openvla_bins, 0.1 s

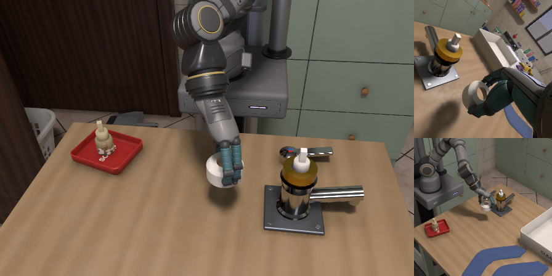R 29 42 593, 3 77 63, 25 61 -76, 53, tips 12 7 104, 18 72 105, 3 72 105. Camera 516, -3 -77 -63

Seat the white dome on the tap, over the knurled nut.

141 119 119 129 131 130 119 128 128 128 128 128 128 128 128 128
